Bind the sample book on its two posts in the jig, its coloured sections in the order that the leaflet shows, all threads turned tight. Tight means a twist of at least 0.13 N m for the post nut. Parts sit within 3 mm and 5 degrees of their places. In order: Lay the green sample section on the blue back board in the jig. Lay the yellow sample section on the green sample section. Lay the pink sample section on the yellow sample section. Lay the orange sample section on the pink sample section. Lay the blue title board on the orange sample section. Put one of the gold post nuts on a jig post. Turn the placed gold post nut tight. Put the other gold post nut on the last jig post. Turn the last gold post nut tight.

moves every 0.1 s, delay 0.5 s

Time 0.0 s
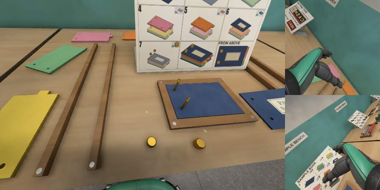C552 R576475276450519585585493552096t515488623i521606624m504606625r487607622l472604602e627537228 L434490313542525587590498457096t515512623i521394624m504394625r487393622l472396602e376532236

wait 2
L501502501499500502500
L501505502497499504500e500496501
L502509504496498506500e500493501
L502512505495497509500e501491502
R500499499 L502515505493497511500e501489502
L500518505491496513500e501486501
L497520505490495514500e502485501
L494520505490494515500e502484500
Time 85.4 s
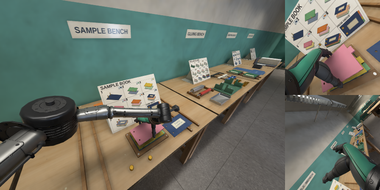C532 R576472273449492586585480549096t515488623i521606624m504606625r487607622l472604602e626547245 L508615342494600497553501415096t517513623i521398624m502397627r487386617l472389597e445547295

L501506500498500503500
L501507500498500503500e507510499
L500509500498501503500e505513498
L500510500e504513498
L500510500500500501500e505511499
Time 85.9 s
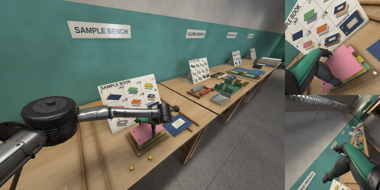C532 R576472273449492586585480549096t515488623i521606624m504606625r487607622l472604602e626547245 L508615342493600496552500415096t517513623i521398624m502397627r487386617l472389597e445548295

L500508500499500501500e504510499
L500505501499500502500e504510498
L500502500499500502500e504508498
Le502506499
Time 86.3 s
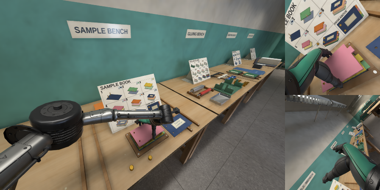C532 R576472273449492586585480549096t515488623i521606624m504606625r487607622l472604602e626547245 L508619342489599493552499415096t517513623i521398624m502397627r487386617l472389597e448551294

L500501500
L500501500
hold
hold
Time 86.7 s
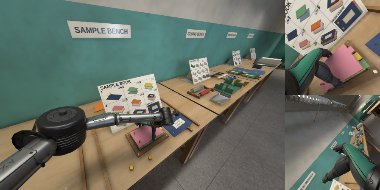C532 R576472273449492586585480549096t515488623i521606624m504606625r487607622l472604602e626547245 L508622342487599491552499415096t517513623i521398624m502397627r487386617l472389597e450556293

Lt500491502i500506501m500503500
Lt500501500i500501500m500501500
Li500499500m500499499r500499499l500499499
Lt500501499i500498500m500498499r500498499l500498498
Lt500503499m500497499r500497498l500497498
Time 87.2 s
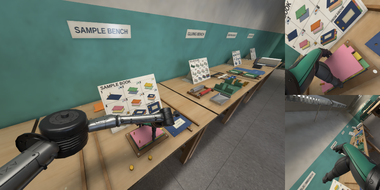C532 R576472273449492586585480549096t515488623i521606624m504606625r487607622l472604602e626547245 L509622342486599491552500415096t517513623i521397624m502397627r487386617l472389597e450557293

Lt500503498i500498500m500497499r500496498l500497497
Lt499507495i500491496m501491495r500492494l499493494
Lt498506496i500490495r500494496l500495495
Lt498502498i500493496m502494496r500498498l500498498
Lt501500500r500502502l501502502
Lt500499501m501499500r500504503l500502502
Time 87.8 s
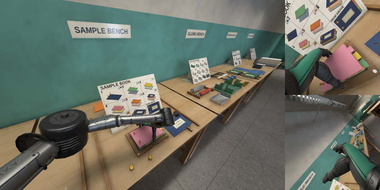C532 R576472273449492586585480549096t515488623i521606624m504606625r487607622l472604602e626547245 L509623342486599491552500415096t517516622i521395624m502394626r487383616l471386595e450557293

Lt499500500i500501500r500504503l500501501
Lr500505503l500503502
Lr500504503l500504503
L500495500
